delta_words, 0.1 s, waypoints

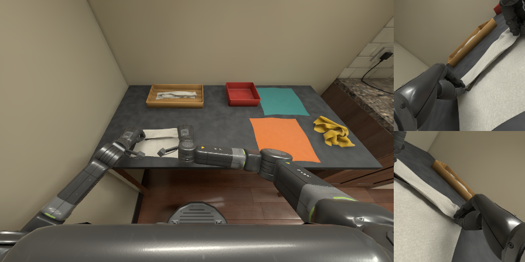R -68 568 407, 0 90 44, -17 -43 88, 0, tips 14 43 124, 22 51 126, 4 50 125, -12 47 122, -28 49 109. L -285 569 392, 0 90 44, -17 43 -89, 0, tips 15 -40 125, 21 -50 126, 5 -49 125, -13 -47 122, -28 -49 109. Base. Head 0 53. Camera 593, 0 80 60, 100 0 0

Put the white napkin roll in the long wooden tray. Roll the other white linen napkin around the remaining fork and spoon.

R right 0 tipaway 1t506536480i497478489m501490494r500500500l500501500 L right 0 tipaway 1 open 1t505461479i497522489m500510494r500499500l500500500 B500500500
